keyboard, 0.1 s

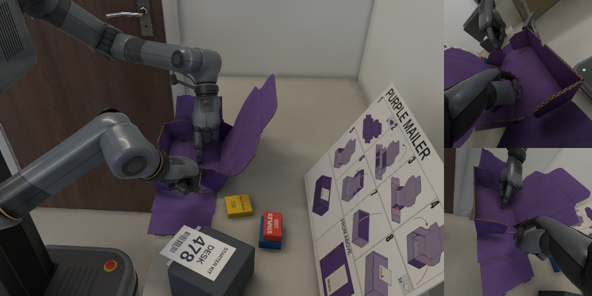R -103 564 596, 2 100 3, 70 -4 72, 0, tips 35 77 95, 30 111 120, 6 41 65, -13 38 59. L -64 599 834, -1 100 5, -8 -5 100, 0, tips 35 -77 95, 30 -110 121, 6 -40 64, -13 -37 59. Base. Camera 1394, -1 59 81, 100 2 0

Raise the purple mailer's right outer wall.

R> a13 f2 s10 i2 e1 l2 index 0 -1 0
